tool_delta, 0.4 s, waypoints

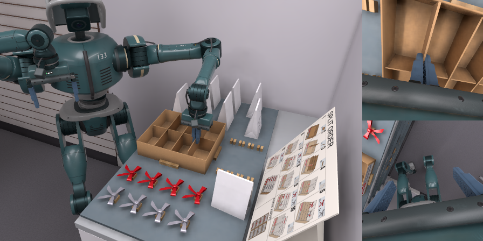R -397 472 820, 0 100 0, -93 0 -37, 110. L 67 689 900, 0 100 1, -92 0 39, 2. Base. Camera 778, 1 55 83, 100 -1 0

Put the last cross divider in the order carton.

L500500521501500499518 B500500500
